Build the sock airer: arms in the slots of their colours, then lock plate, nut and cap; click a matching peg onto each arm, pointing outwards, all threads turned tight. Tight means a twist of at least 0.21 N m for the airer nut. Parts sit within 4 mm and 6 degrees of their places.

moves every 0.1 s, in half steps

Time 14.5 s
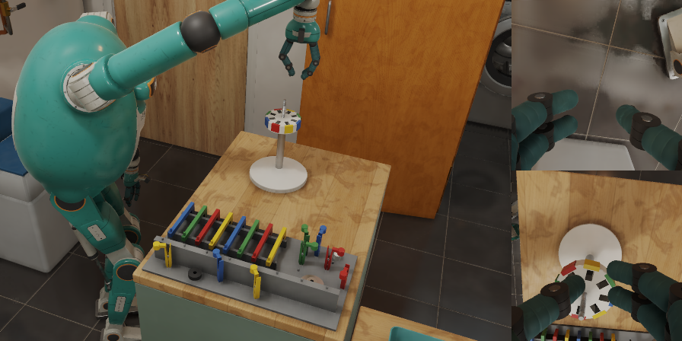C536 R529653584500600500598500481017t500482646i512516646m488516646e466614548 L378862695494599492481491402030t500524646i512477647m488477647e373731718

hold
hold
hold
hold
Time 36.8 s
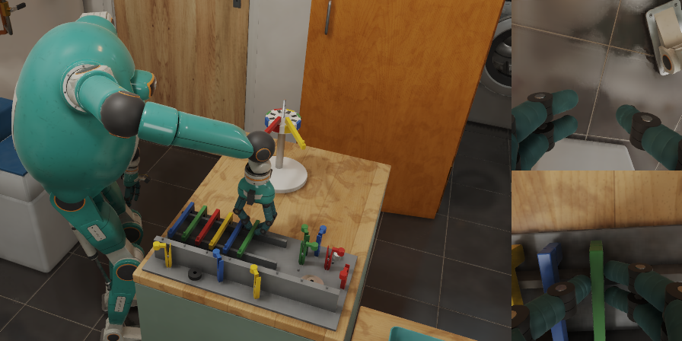C536 R501718499500600499594500466008t500488645i512513646m488513646e431636486 L378862695494599492481491402030t500524646i512477647m488477647e373731718

Rt500499500i500501500m500498500
Rt500507497i500495498m500495498
Rt500515492i500489495m500489495
Rt500521489i500484493m500485493
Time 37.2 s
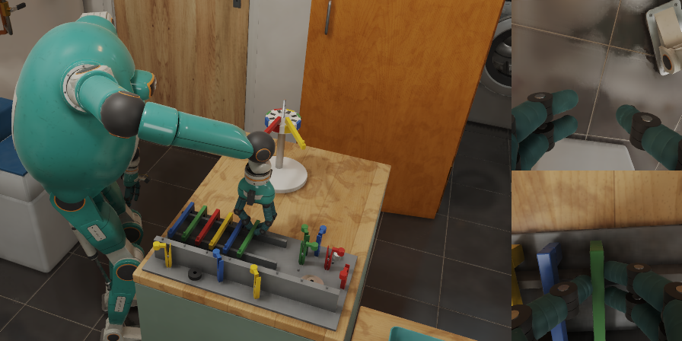C536 R501719498500600499594500466005t500490645i512512646m488512646e431636486 L378862695494599492481491402030t500524646i512477647m488477647e373731718

R500498500m500485493
R500482500i500484493
R500462500m500484493
R500430500
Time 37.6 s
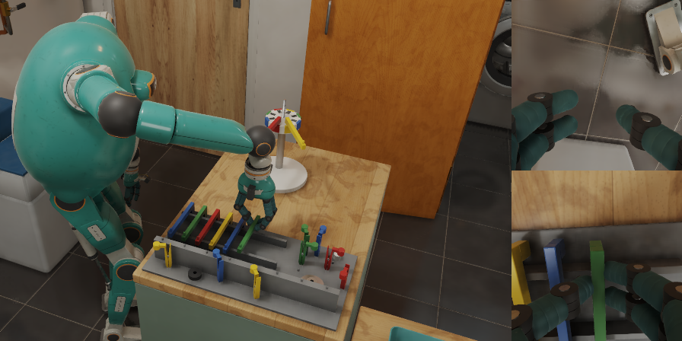C536 R501713498500600499594500466004t500490644i512512646m488511646e430635486 L378862695494599492481491402030t500524646i512477647m488477647e373731718

R500402502
R501386508500504500500
R500382514500508502500
R503384528500518502500
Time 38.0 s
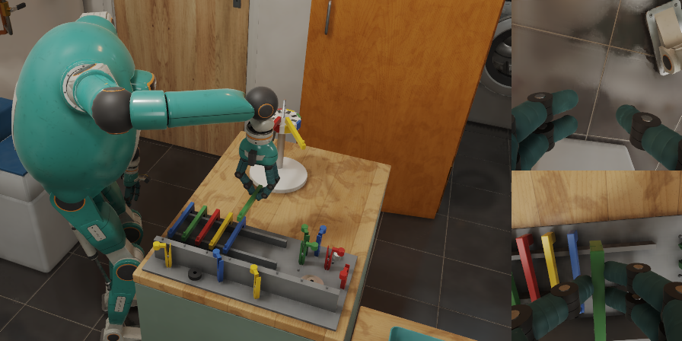C536 R501688500500600500592500462004t500490644i512512646m488511646e427633486 L378862695494599492481491402030t500524646i512477647m488477647e373731718

R506388544500528500500
R507398562500540500500e523464524
R509412578500550500500
R513430595498562500500
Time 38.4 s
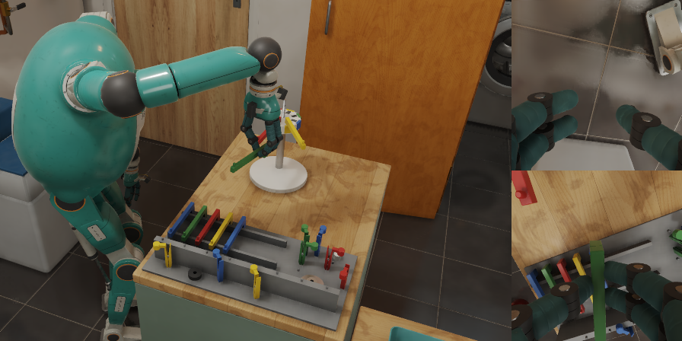C536 R503668515501600499575499434004t500490644i512512646m488511646e432626490 L378862695494599492481491402030t500524646i512477647m488477647e373731718

R513450607498570502500
R514466617498574500500
R515482619498578500500e542458556
R515496621498580500500e544456563
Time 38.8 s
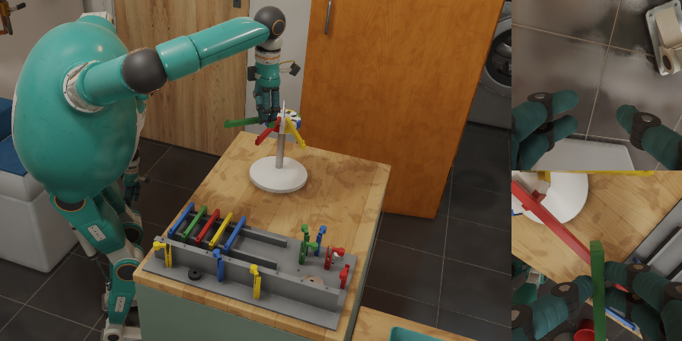C536 R505662540500600497530497405004t500490644i512512646m488511646e441618501 L378862695494599492481491402030t500524646i512477647m488477647e373731718

R515506621498582500500
R515516619498580500500
R514524613498576500500
R511522600500566500500
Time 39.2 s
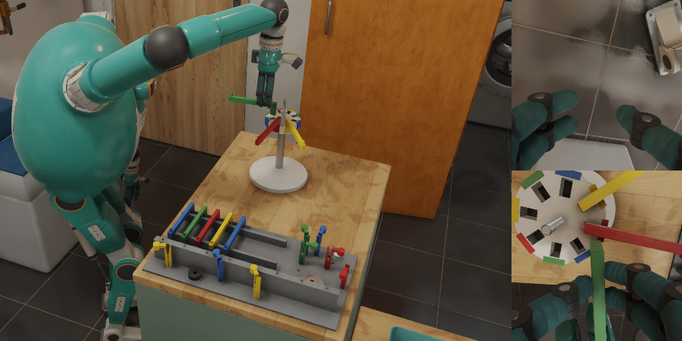C536 R507665565498600495474495404004t500490644i512512646m488511646e450611516 L378862695494599492481491402030t500524646i512477647m488477647e373731718

R510522579500554500500e526486554
R506522548500534500500
R503518520500516500500
R501510504
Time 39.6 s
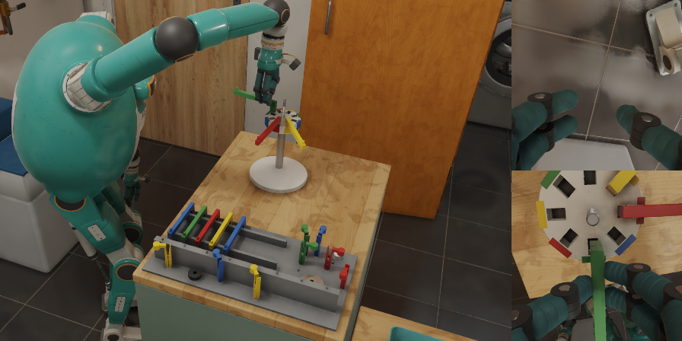C536 R508670574498600496454495411004t500490644i512512646m488511646e455610525 L378862695494599492481491402030t500524646i512477647m488477647e373731718

hold
hold
R500500500
R500504502498500500500t500518491
R501508504496500501500
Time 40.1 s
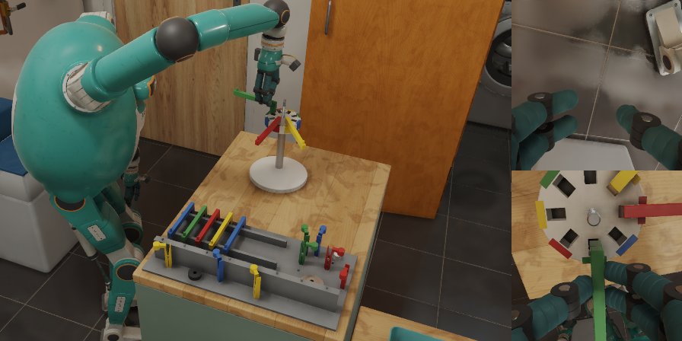C536 R508670574497600495454494411004t500490644i512512646m488511646e455610525 L378862695494599492481491402030t500524646i512477647m488477647e373731718

R500510502
R500508500
R500510500
R498510500
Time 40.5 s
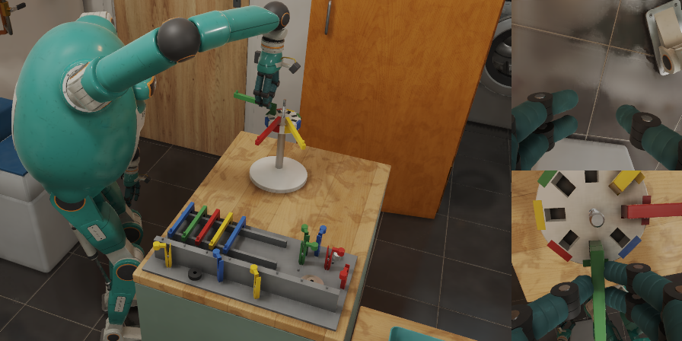C536 R508672574497600494454494411004t500490644i512512646m488511646e456610525 L378862695494599492481491402030t500524646i512477647m488477647e373731718

R500512500
R500512500
R500512500
R500510498
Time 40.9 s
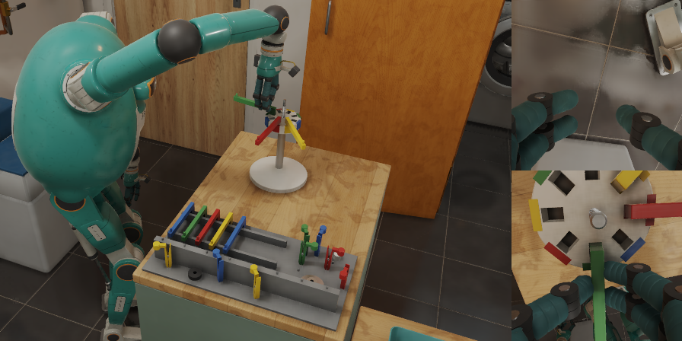C536 R508675574497600494454494411004t500490644i512512646m488511646e456611525 L378862695494599492481491402030t500524646i512477647m488477647e373731718

R500510498
R500510500
hold
hold
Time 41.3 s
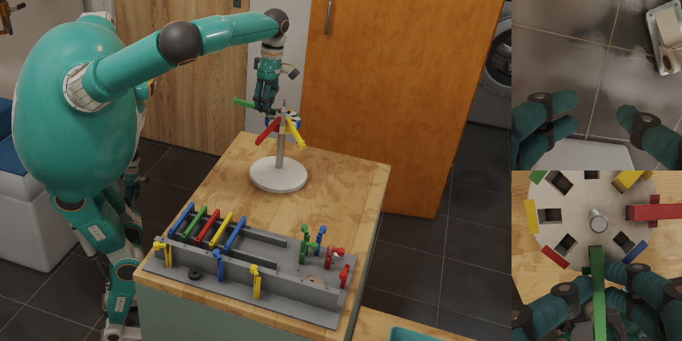C536 R508676574497600494454494411004t500490645i512512646m488511646e456612525 L378862695494599492481491402030t500524646i512477647m488477647e373731718

hold
Rt500509496i500492497m500492497
R500500500t500501500i500499500m500499500
Rt500499500i500501500m500501500
Rt500498500i500503500m500503500
